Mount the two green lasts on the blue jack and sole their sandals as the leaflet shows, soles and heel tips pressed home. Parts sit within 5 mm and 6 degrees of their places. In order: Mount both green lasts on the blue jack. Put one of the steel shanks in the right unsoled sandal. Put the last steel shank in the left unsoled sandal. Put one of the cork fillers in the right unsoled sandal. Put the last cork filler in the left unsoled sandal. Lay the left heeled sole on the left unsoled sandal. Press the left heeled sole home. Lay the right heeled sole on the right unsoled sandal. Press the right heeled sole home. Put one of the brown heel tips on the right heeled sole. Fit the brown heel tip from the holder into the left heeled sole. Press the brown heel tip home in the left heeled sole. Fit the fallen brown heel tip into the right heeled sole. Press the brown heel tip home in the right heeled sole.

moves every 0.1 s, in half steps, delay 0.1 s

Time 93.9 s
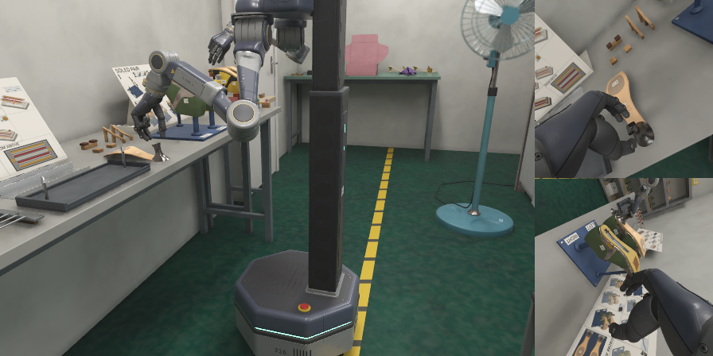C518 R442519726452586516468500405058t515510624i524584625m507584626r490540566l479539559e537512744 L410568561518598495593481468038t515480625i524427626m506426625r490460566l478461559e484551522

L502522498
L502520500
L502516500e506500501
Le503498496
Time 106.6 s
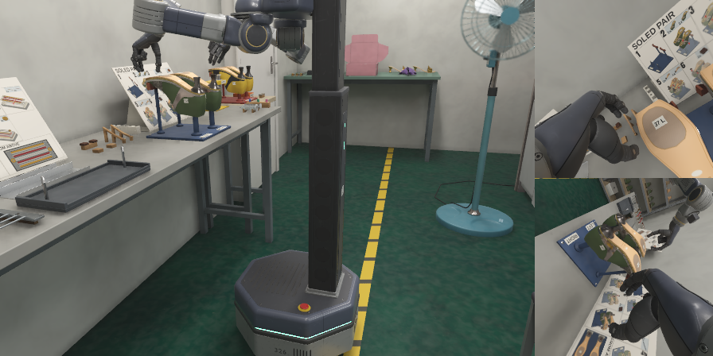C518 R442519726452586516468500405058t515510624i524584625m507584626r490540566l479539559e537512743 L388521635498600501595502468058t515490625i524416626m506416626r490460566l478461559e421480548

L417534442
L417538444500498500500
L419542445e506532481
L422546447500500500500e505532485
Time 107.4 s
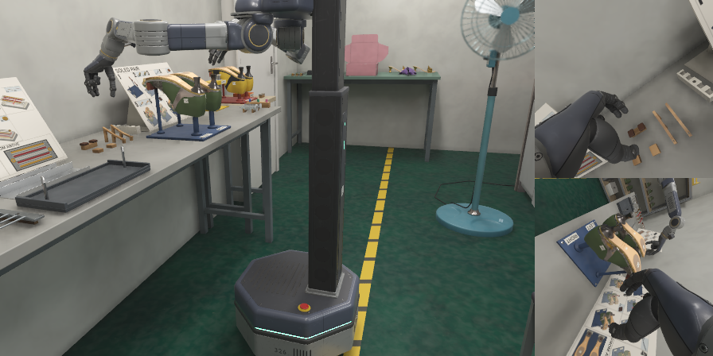C518 R442519726452586516468500405058t515510624i524584625m507584626r490540566l479539559e537512743 L352541611499600500595501468058t515490625i524417626m506416626r490460566l478461559e423495538

L440572461500500500500e495540515
L448576464e494542519
L457580470e496546522
L466582476e495546526
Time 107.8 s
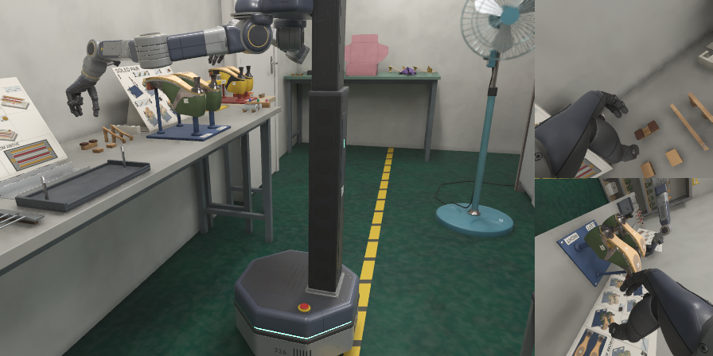C518 R442519726452586516468500405058t515510624i524584625m507584626r490540566l479539559e537512743 L339557603500600500595500468058t515490625i524417626m506416626r490460566l478461559e422503541

L479574484e496538524
L489560492e499528518
L497536495
L500512498
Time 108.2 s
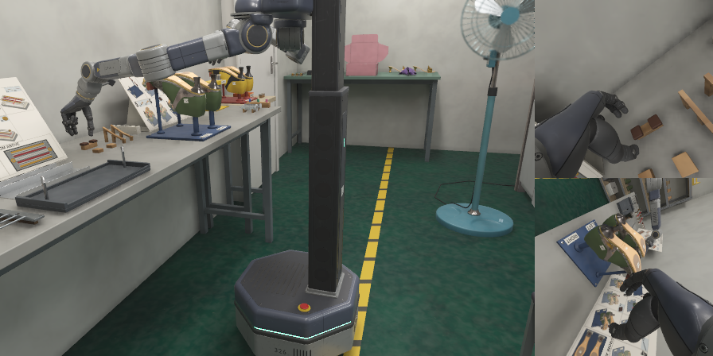C518 R442519726452586516468500405058t515510624i524584625m507584626r490540566l479539559e537512743 L334572600500600500595500468058t515490625i524417626m506416626r490460566l478461559e422511545

hold
hold
L504510501t500498500i500502500m500503500
L504522501t500490500i500511500m500511500
L504526501t500497500i500502500m500502500
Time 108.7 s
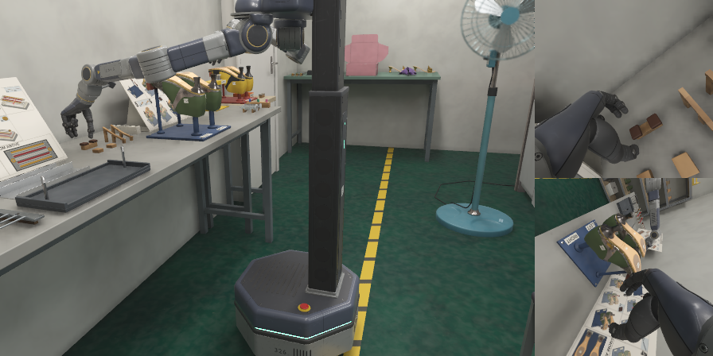C518 R442519726452586516468500405058t515510624i524584625m507584626r490540566l479539559e537512743 L334574600499600500595501468057t515489625i524417626m506417626r490460566l478461559e422513545

L502522498t500491499i499504499m500504499r500500498l501500498
L502520498t500497500i500505500m500505500r500500501l501500500
L502518498t500496500i500505500m500505500r500500501
Lt500499500i500501500m500501500
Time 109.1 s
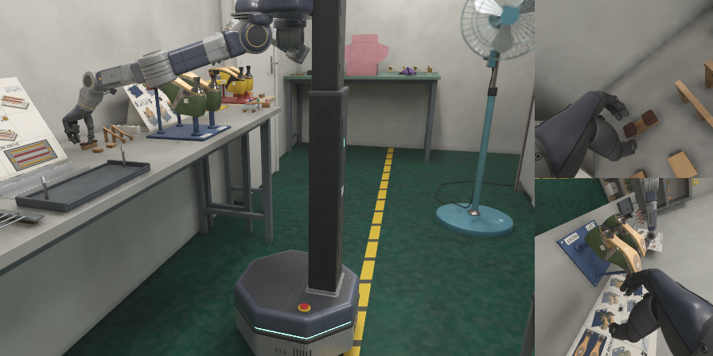C518 R442519726452586516468500405058t515510624i524584625m507584626r490540566l479539559e537512743 L334579600500600500595501468041t515480624i524424625m506424625r490460565l479461558e423516546

L502502498t500490498i499504499m500504498r500500498l500500499
Lt500498500i500502500m500502500r499500500l500501500
Lt500493498i500505499m500505499r500500498l500500499
Lt500500501i500502501m500502501r500500501l500500501
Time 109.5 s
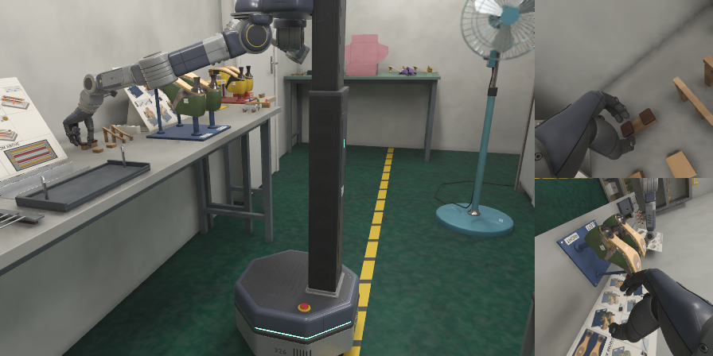C518 R442519726452586516468500405058t515510624i524584625m507584626r490540566l479539559e537512743 L334581600499600500595501468031t515475624i523429625m506429624r490460565l479461559e423517547

Lt500498501i500504501m500504501
Li500504501m500504501
Lt500496500i500506500m500505500
Lt500495500i500507500m500506500
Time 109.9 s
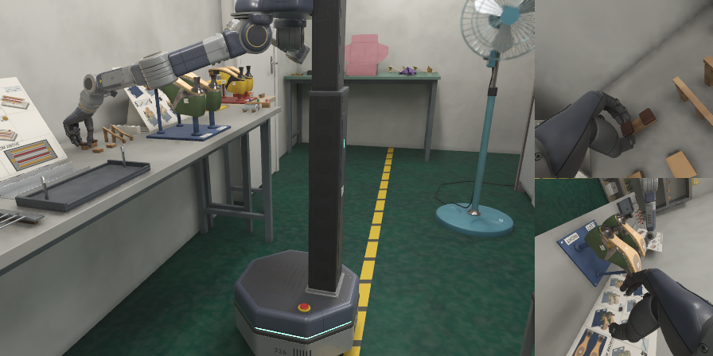C518 R442519726452586516468500405058t515510624i524584625m507584626r490540566l479539559e537512743 L334581600499600500595501468025t515473625i523433626m506433626r490460566l479461560e423517547

Lt500498500i500507500m500506500
Lt500496499i500503499m500502499
Lt501489497i499505498m500503498r500499498l500500498
Lt502482495i499507497m500506497r500500497
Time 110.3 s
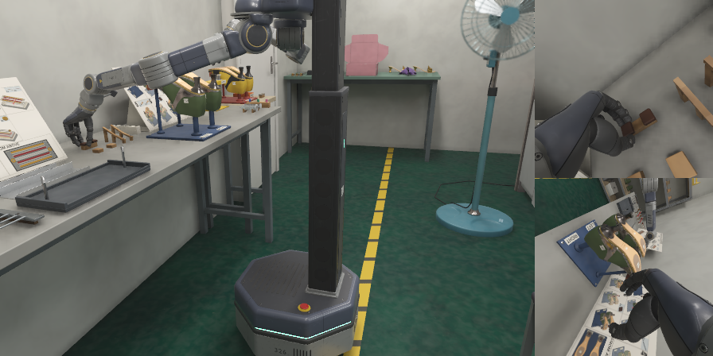C518 R442519726452586516468500405058t515510624i524584625m507584626r490540566l479539559e537512743 L334581600499600500595501468020t515473625i524438627m506437626r490460566l479461560e423517547

Lt502482494i499508497m500507497r500500497l501500497
Lt502482495i499510497m500509497r500500497
Lr500500497l501499498
Lr500500497l500500498
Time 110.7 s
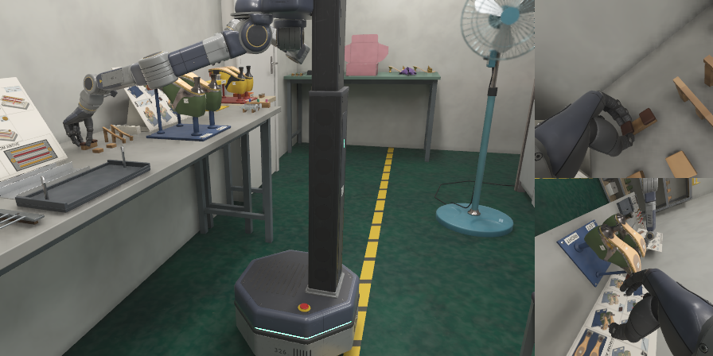C518 R442519726452586516468500405058t515510624i524584625m507584626r490540566l479539559e537512743 L334581600499600500595501468018t515470624i524437626m507437625r490460563l479461557e423517547

Li498510497r500500497l500500498
hold
Lt502482494m499508496r500499497l500499498
L502490498
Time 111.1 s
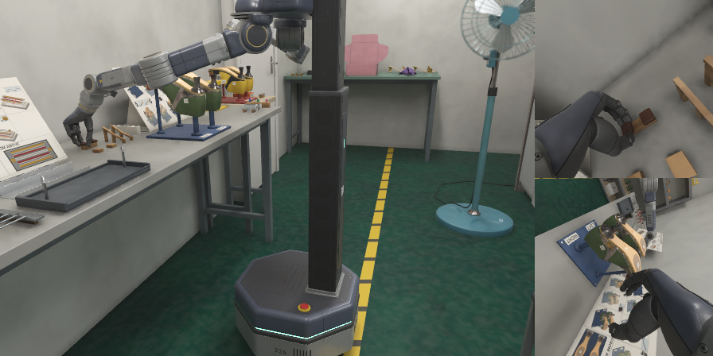C518 R442519726452586516468500405058t515510624i524584625m507584626r490540566l479539559e537512743 L334581600499600500595501468018t515471624i524438626m507437626r490460559l479460554e423517547

L502480498
L502470498r499499499l500499498
L504464501
L506446503
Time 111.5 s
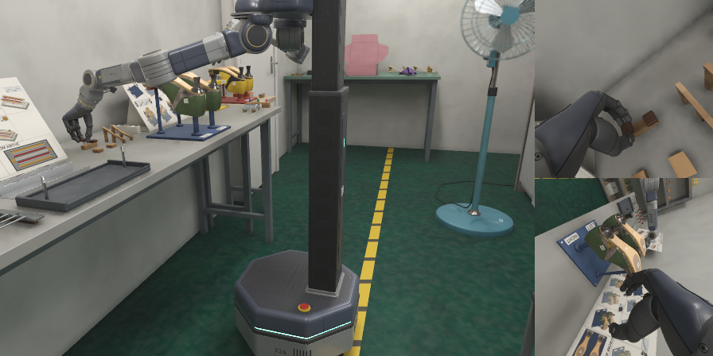C518 R442519726452586516468500405058t515510624i524584625m507584626r490540566l479539559e537512743 L334576600499600500595501468018t515470624i524438626m506437625r490459557l478459552e423515546

L511428506r500499499e494460489
L525414511e495450483
L537410519
L546410527500500498500
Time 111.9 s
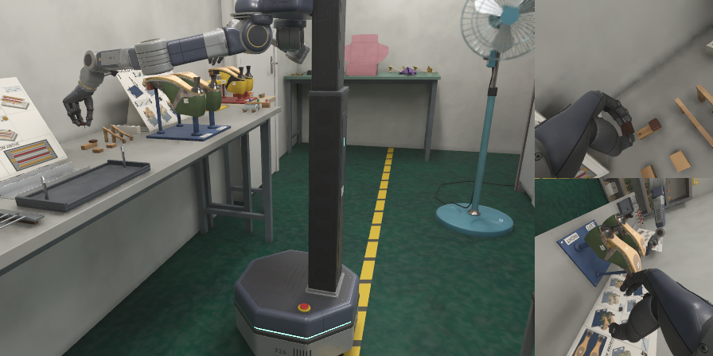C518 R442519726452586516468500405058t515510624i524584625m507584626r490540566l479539559e537512743 L338560602499600500595501468018t515470624i524438626m506437625r490458556l478459551e422507542

L553414532
L560420537e502452490
L566426540
L574434542
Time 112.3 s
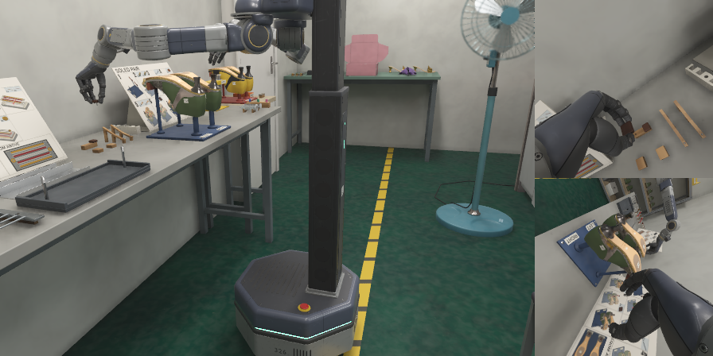C518 R442519726452586516468500405058t515510624i524584625m507584626r490540566l479539559e537512743 L349542610500600500595500468018t515470624i524438626m506437625r490458556l478459551e423498539

L577438544
L579442547
L581446549e495462517
L582452551500502500500e494460523
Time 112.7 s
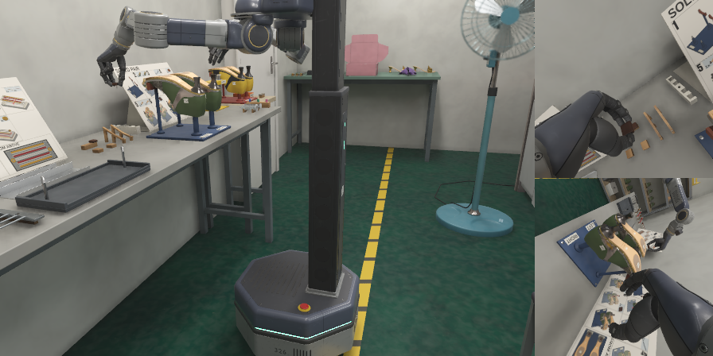C518 R442519726452586516468500405058t515510624i524584625m507584626r490540566l479539559e537512743 L366529620500600500595500468018t515470624i524438626m506437625r490458556l478459551e423490539

L582456551e493462527
L584458552e492466533
L586460550e491468539
L588466552e490470545
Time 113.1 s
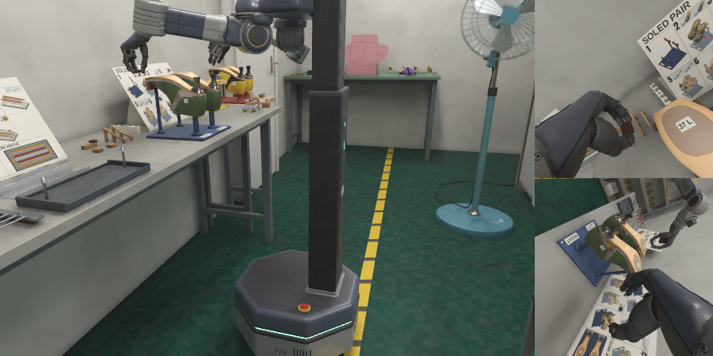C518 R442520726452586516468500405058t515510624i524584625m507584626r490540566l479539559e537512743 L384520632499600500595501468018t515470624i524438626m506437625r490458556l478459551e422481544

L588468552e491468551
L590472553e493466560
L590474553e494468566
L590478555e495472570
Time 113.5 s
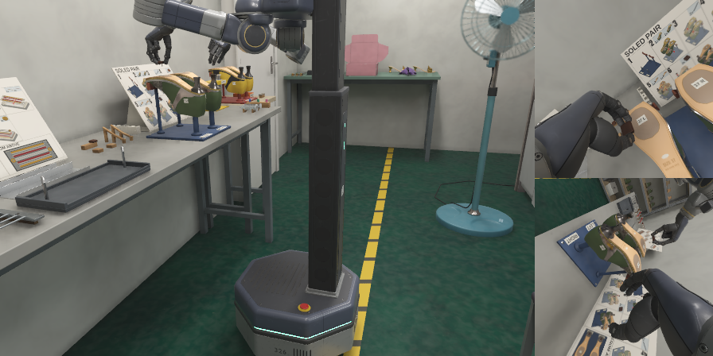C518 R442520726452586516468500405058t515510624i524584625m507584626r490540566l479539559e537512743 L403513643499600500595501468018t515470624i524438626m506437625r490458556l478459551e420474555

L590482555e498478577
L590490553e499490585
L590496553500502498500
L588504552
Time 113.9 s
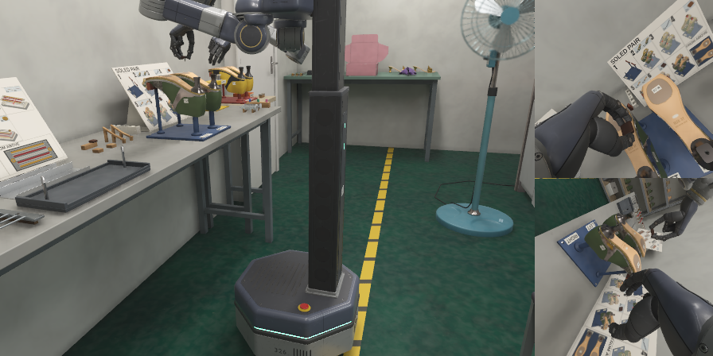C518 R442519726452586516468500405058t515510624i524584625m507584626r490540566l479539559e537512743 L423510656499600500595501467018t515470624i524438626m506437625r490458556l478459551e420469572

L585514548t503482494r500499500
L576524542
L565532536e518502568
L544540524500500500500
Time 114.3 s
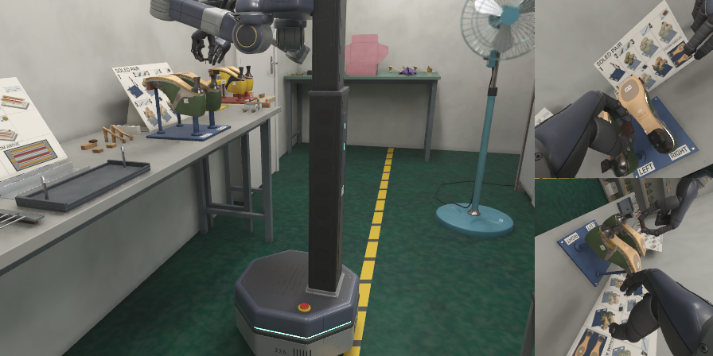C518 R442519726452586516468500405058t515510624i524584625m507584626r490540566l479539559e537512743 L440514667500600500594500467018t516470624i524438626m506437625r490457556l478459551e422468590

L524540512
L510524502
hold
L501500496
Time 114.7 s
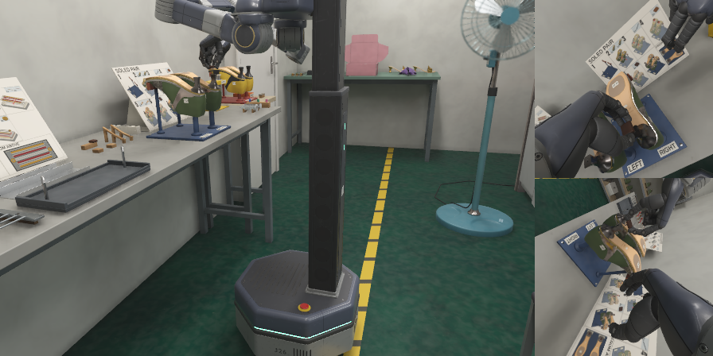C518 R442519726452586516468500405058t515510624i524584625m507584626r490540566l479539559e537512743 L445521670500600500594500467018t516470624i524438626m506437625r490457556l478459551e424471597

hold
hold
hold
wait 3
L501506494506502501500
